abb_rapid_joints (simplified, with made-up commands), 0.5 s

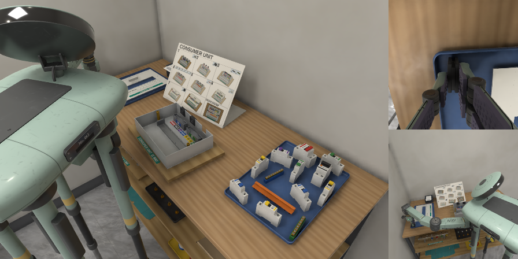R joints -66 100 88 53 83 98 -43, 744 418 42, 0 0 -100, 82 -57 0, 13. Torso joints 571. Base. Camera -374 -603 829, 72 28 -63, 34 -94 -4
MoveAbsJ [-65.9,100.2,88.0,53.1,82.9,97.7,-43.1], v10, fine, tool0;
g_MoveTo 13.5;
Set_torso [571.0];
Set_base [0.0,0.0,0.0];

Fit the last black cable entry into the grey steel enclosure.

MoveAbsJ [-70.3,105.5,83.6,67.9,77.8,101.5,-56.0], v200, fine, tool0;
g_MoveTo 6.7;
Set_base [-0.1,0.0,0.0];
